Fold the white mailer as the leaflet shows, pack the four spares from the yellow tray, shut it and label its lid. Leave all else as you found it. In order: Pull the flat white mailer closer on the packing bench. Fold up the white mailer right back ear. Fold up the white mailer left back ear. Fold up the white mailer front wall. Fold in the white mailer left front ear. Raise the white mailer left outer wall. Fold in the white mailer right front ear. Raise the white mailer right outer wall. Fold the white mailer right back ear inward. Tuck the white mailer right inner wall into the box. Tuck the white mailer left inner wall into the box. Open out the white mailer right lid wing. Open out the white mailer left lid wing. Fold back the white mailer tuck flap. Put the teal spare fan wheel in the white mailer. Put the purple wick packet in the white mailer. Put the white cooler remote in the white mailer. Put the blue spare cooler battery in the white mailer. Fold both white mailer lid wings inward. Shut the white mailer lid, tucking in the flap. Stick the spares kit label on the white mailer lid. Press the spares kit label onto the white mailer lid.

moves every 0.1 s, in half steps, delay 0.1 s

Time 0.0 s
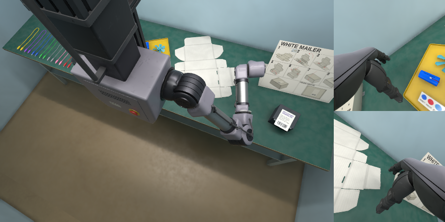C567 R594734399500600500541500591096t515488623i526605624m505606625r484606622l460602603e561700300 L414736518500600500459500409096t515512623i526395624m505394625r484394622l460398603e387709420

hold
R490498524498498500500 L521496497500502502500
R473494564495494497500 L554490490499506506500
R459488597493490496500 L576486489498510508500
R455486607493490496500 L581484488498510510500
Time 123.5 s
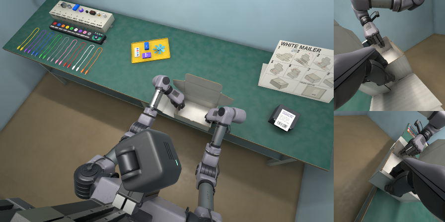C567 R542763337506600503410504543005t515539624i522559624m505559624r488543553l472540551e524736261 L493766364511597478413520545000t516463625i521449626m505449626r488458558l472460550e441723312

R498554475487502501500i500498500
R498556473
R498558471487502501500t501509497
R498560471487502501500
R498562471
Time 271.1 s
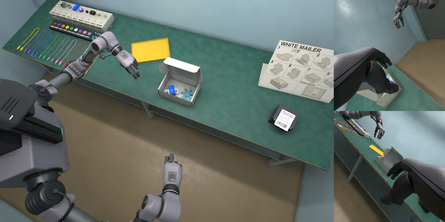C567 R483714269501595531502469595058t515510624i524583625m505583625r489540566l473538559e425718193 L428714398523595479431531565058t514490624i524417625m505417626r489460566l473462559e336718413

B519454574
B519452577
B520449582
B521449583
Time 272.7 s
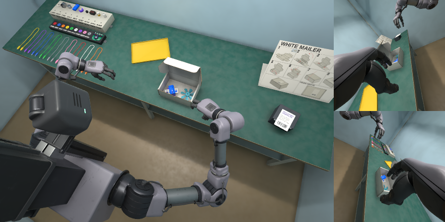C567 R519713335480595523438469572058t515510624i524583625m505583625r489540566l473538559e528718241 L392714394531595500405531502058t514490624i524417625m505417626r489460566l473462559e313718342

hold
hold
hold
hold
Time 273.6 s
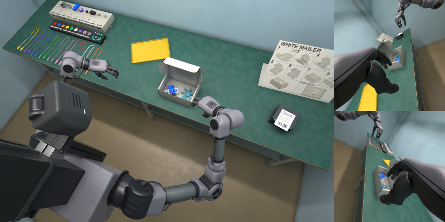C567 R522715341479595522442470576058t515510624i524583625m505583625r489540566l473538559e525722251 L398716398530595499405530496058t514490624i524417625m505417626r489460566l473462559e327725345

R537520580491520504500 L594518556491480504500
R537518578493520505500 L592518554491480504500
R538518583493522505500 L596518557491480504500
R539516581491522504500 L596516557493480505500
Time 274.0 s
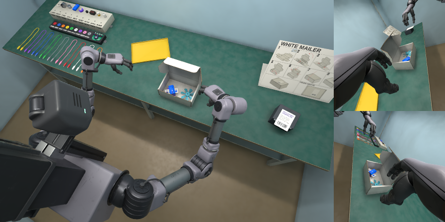C567 R530719358478596519455472585058t515510624i524583625m505583625r489540566l473538559e517722272 L418719410529596495406527481058t514490624i524417625m505417626r489460566l473462559e360728349

R537518580491520504500 L594516556493480505500
R537518580493520503500 L594516555493480505500
R539516581493522503500 L594516556493480503500
R538516583493522503500 L596516557493480503500
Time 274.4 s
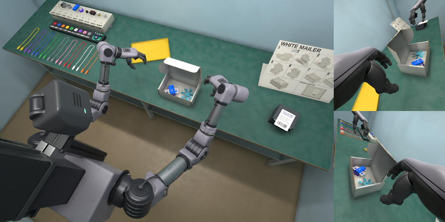C567 R537723374476596516469477592058t515510624i524583625m505583625r489540566l473538559e512714288 L437723422527596492409523466058t514490624i524417625m505417626r489460566l473462559e382719351

R523512585493518503500 L597512551495482503500
R499510584496512501500 L600508537498486502500
R463506580 L603506516
R439502568500504498500 L598502492
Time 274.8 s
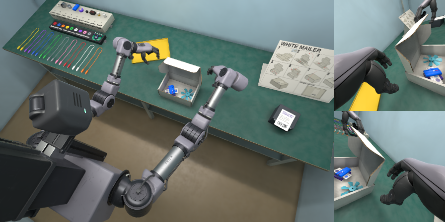C567 R542725392475596514481481596058t515510624i524583625m505583625r489540566l473538559e508697303 L458726432526596490413519454058t514490624i524417625m505417626r489460566l473462559e396704355

R431502550 L583500476
R433500534 L571500469
R444500522 L554500469
R452502514502500500500 L540500468502500498500
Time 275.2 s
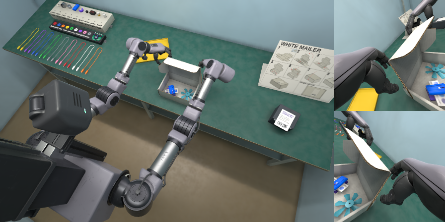C567 R528726403476596515482481596058t515510624i524583625m505583625r489540566l473538559e499696309 L475726429526596491413519454058t514490624i524417625m505417626r489460566l473462559e406695352

R460502495512498501500 L520502466506502491500t501499500
R465506473522496503500 L502506455510504482500
R470516452528492502500 L483516449516506477500t502498500
R476524445531488501500t502502500 L476522445518510475500
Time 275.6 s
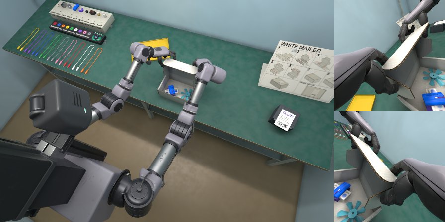C567 R520726403476594522481473594059t514509624i524583625m505583625r489540566l473538559e494709306 L481726422532595495414527456059t514491624i524417625m505417626r489460566l473462559e408705345

R479530448533486499500 L472530451520514476500t502498500
R483534451531484499500t502502501 L473534455519518478500t502498500
R482540453529480498500i500499501 L475540457521520478500
R484544455528476496500 L476542462521522480500
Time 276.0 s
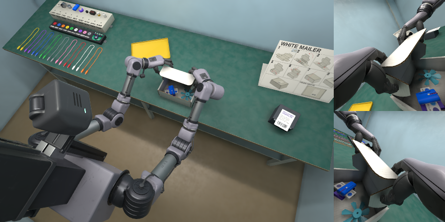C567 R515731393474588540472453584059t515510624i524584625m505583625r489540566l473538559e495727291 L476731412547588504417546469058t515490624i524416625m505417626r489460566l473462559e402724334

R488544462524474493500 L479544468522524486500
R492540472523474491500t500501500i500499500m500499500 L483540476521526490500
R495526485514484493500t500508499i500495499m500496499r500500499l500500499 L491524486513518495500i500502500
R499510494t500518497i499491499m500491498r500500497l500500497 L497510495
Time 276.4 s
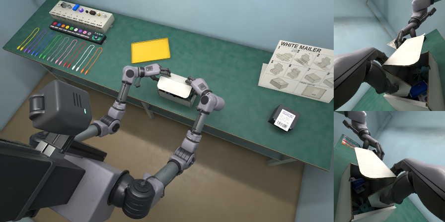C567 R512739385470581550456441568059t516510625i524585626m505583625r489540566l473538559e498733280 L472739405558581509419559491058t516490624i524415625m505417626r489460566l473462559e394734329

Rt501524496i499487499m500489498
Rt501512499i499492500m500495500r500500497 L500502500500500500500i500503500
Ri499489499m500495500r500500497l500500498
Rt500500501i499490500l500500498 L500500500t500498500
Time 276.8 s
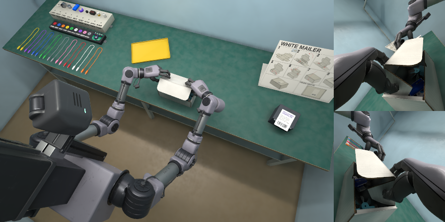C567 R512740385469580552454440566038t515525623i524582625m505573624r489540563l473538556e498733279 L472740404559580509420559495058t516490624i524416625m505417626r489460566l473462559e393734329

Rt500499500m500498500r500500497l500500498 Lt499498500
Rt499498500i500494500m500501501l500501498
Rt499498500m500502501r500501499 Li500500501
Ri500496500m500502501l500501500 Li500499500
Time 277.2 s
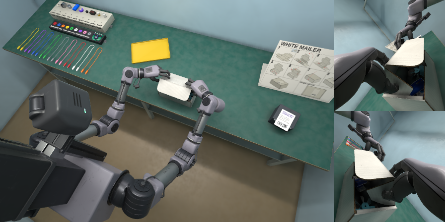C567 R512740385469580552454440566039t515521624i523580626m505571624r489540559l473538554e498733279 L472740404559580509420559495057t515490624i524418625m505417626r489460566l473462559e393734329

Rt500499500r500501502l500500502 L500500500
Rm500501500r500500503
Rm500501500l500499502
Ri500496499r500499502l500499502
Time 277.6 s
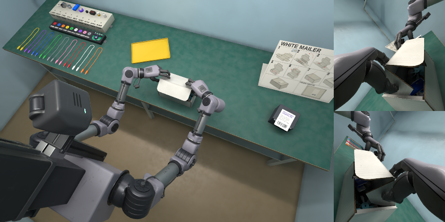C567 R512740385469580551454440566043t515518624i523580626m505573625r488541561l473539555e498733279 L472740404559580509420559495058t515490624i524417625m505417626r489460566l473462559e393734329

Ri500497499r500499502
R517490496496502499500i500499500r500500501l500501500
R541474491488506499500t500499500i500500501r500501499l500501499
R543464493481506494500i500501501 Lt500499500
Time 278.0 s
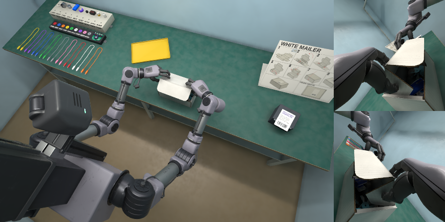C567 R513739384470581551454441567044t515518624i523580625m505573625r489540563l473538557e499733279 L471740404559580509420559495057t515489624i524417625m505417626r489460566l473462559e393734329

R518468504475504484500t500497500i500503500m500504500r500499500l500499500
R497472512472502479500t500494500i501506499m500509500r500499502l500499502
R491474512470500477500t500491500i501508499m500512500r500499503l500499503 Lt501500500
R493472511469500476500t500490500i501509499m500511500r500500503
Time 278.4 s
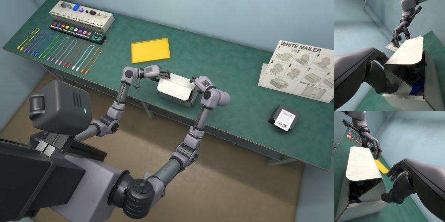C567 R518733384479590537452457577050t515515624i524582626m505577625r489540563l473538556e500727286 L472740404559580509420559495057t515489624i524416625m505417626r489460566l473462559e393734329

R493474513469500476500i500505500l500500502 Li500502500
R491476512470502479500i500501500
R492478508471504483500i500498500 Li500502500
R491480504472510489500 Lt500501500
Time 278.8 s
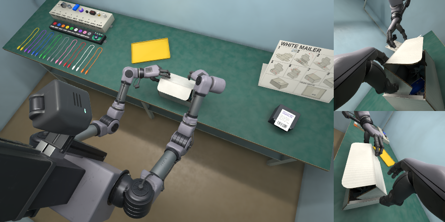C567 R518728386495598517447483583068t515506624i524590625m505588625r489540566l473538559e494718299 L472740404559580509420559495058t515489624i524416625m505417626r489460566l473462559e393734329

R489486504474514498500 Li500503500
R488492499478518507500
R488494497480524514500
R487494495480528516500
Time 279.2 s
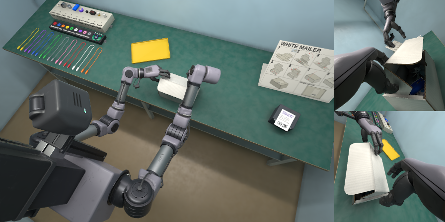C567 R516725386497600498455500589068t515505624i524588625m505588625r489540566l473538559e490711307 L472740404559580509420559495058t515490624i524416625m505417626r489460566l473462559e393734329

R485496494479528518500
R485496494481528518500 Li500503500
R489498495481526518500
R489498495481526518500
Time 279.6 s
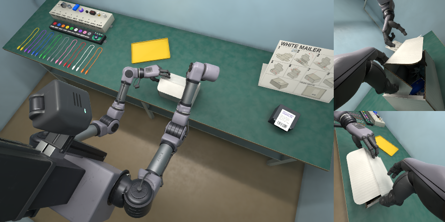C567 R512724384483598486474509596068t515505624i524588625m505588625r489540566l473538559e489709308 L472740404559580509420560495058t515490624i524416625m505417626r489460566l473462559e393734329

R487496493481528518500
R487498493482526516500
R485500493482526516500
R483502494489524514500 Lt500499500
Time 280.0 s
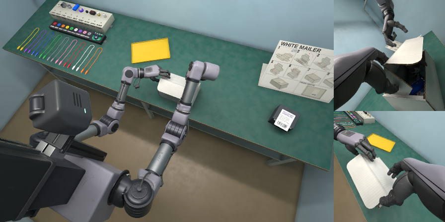C567 R509723383467592478491520597068t515505624i524588625m505588625r489540566l473538559e489708309 L472740404559580509420560495058t515490624i524416625m505417626r489460566l473462559e393734329

R479506493497522512500
R473512492511516505500
R467518492521512499500
R464522494528508494500
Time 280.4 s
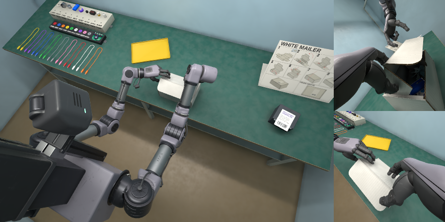C567 R505724382457588482504522597068t515505624i524588625m505588625r489540566l473538559e487714306 L472740404559580509420560495058t515490624i524417625m505417626r489460566l473462559e393734329

R464524494531504489500
R472522498527498482500 Li500503500
R477518501520492476500
R483516504517486471500
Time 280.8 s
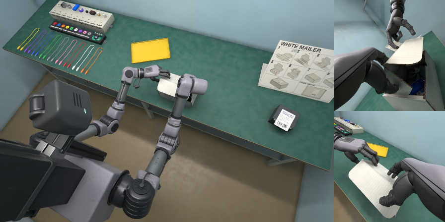C567 R498729381464593502508501600068t515505624i524588625m505588625r489540566l473538559e477727300 L472740404559580509420559495058t515490624i524417625m505417626r489460566l473462559e393734330

R485518503515486469500
R489514502510490476500
hold
R500500502500498498500
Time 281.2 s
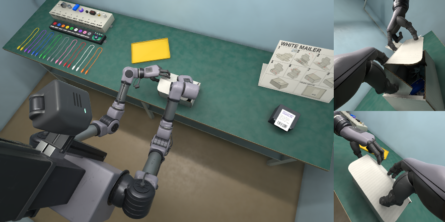C567 R496732382483598510499490599068t515505624i524588625m505588625r489540566l473538559e467731298 L472740404559580509420559495058t515490624i524417625m505417626r489460566l473462559e393734329

hold
hold
L485492513500504502500
L464480531501510506500
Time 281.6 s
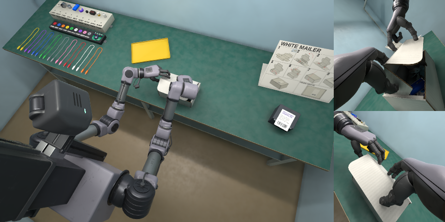C567 R495732382483598510498489599068t515505624i524588625m505588625r489540566l473538559e467731298 L472740404559580509420560495058t515490624i524417625m505417626r489460566l473462559e393734329

L455480535500518510500
L458492521501528515500i500499500
L465502508500534516500i500498500
L464504506500534518500
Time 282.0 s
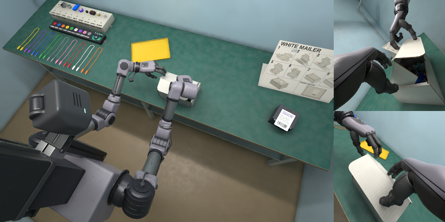C567 R495732383483598510498489599068t515505624i524589625m505588625r489540566l473538559e467730298 L464737409554584502416554505056t515489624i524419625m505417626r489460566l473462559e388728340

L464504506499534520500i500499500
L464506506500534518500
L475522502500530516500
L490542498499522512500
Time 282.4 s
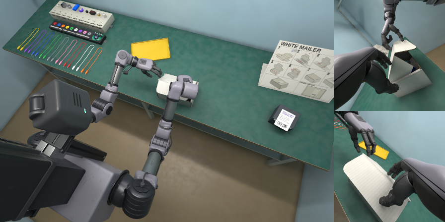C567 R496732382483598510498489599068t515505624i524588625m505588625r489540566l473538559e467731298 L456739410542590490414543527058t515489624i524416625m505417626r489460566l473462559e387718350

Rt501501500 L509560490500512508500
L517570488
L517568489
L512554492500500500500
